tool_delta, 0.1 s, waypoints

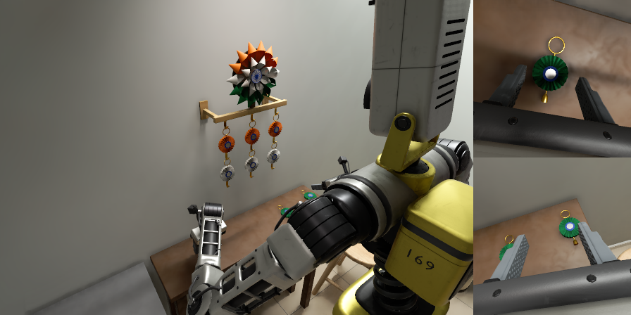R 342 662 916, -38 57 73, 89 0 46, 68. L -119 752 681, -18 95 27, 82 0 57, 68. Camera 801, -1 50 87, 100 1 0

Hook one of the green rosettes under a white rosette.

L496499520500503500500
